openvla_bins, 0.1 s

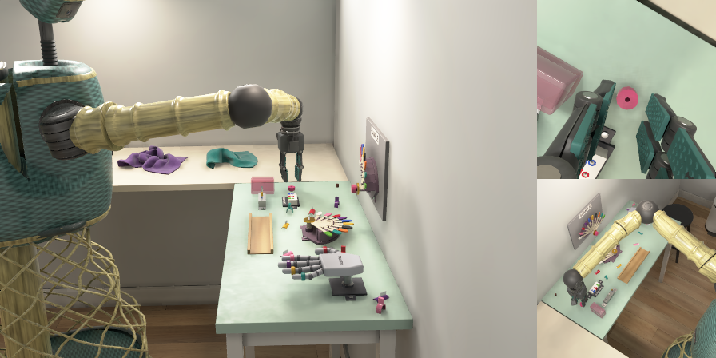R 78 -14 2056, 2 95 30, 98 -8 18, 34. Camera 677, -2 -95 -31

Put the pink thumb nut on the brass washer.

128 137 131 128 128 128 78
